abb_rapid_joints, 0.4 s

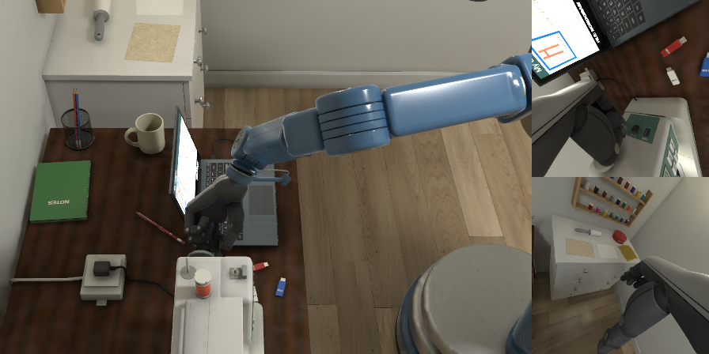R joints 64 -1 -40 83 17 -104 41, 856 73 1192, 0 0 -100, 100 0 0, 136, tips 21 -15 175, 30 148 177, 6 149 178, -18 150 173, -40 147 146. L joints -60 112 14 97 53 -70 24, 474 821 916, -60 71 -37, -70 -24 67, 0, tips 30 -62 114, 25 -66 176, 9 -62 105, -14 -57 94, -32 -55 85. Torso joints 468. Camera -227 1457 2286, 44 -50 -75, -73 -69 3
T_ROB_R: MoveAbsJ [64.5,-0.6,-40.2,82.5,17.3,-103.6,41.3], vmax, fine, tool0;
T_ROB_R: g_MoveTo 136.3;
T_ROB_R: Set_thumb [21.2,-15.5,175.3];
T_ROB_R: Set_index [29.9,148.4,177.0];
T_ROB_R: Set_middle [5.6,149.1,178.0];
T_ROB_R: Set_ring [-17.8,149.7,172.7];
T_ROB_R: Set_little [-39.9,147.0,145.9];
T_ROB_L: MoveAbsJ [-59.9,112.3,13.7,97.2,53.3,-69.9,23.6], vmax, fine, tool0;
T_ROB_L: g_MoveTo 0.0;
T_ROB_L: Set_thumb [29.8,-62.4,114.0];
T_ROB_L: Set_index [25.1,-66.2,176.3];
T_ROB_L: Set_middle [8.8,-61.6,105.5];
T_ROB_L: Set_ring [-14.4,-57.2,93.6];
T_ROB_L: Set_little [-32.0,-55.4,84.7];
Set_torso [467.7];

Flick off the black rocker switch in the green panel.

T_ROB_R: MoveAbsJ [64.4,-0.5,-40.1,82.5,17.4,-103.6,41.3], vmax, fine, tool0;
T_ROB_L: MoveAbsJ [-59.7,109.3,12.1,96.6,50.1,-67.5,23.6], vmax, fine, tool0;
T_ROB_L: Set_thumb [29.8,-62.7,113.9];
T_ROB_L: Set_index [24.8,-68.4,177.0];
T_ROB_L: Set_middle [8.8,-61.5,106.0];
T_ROB_L: Set_ring [-14.5,-57.2,93.5];
T_ROB_L: Set_little [-32.0,-55.4,84.6];
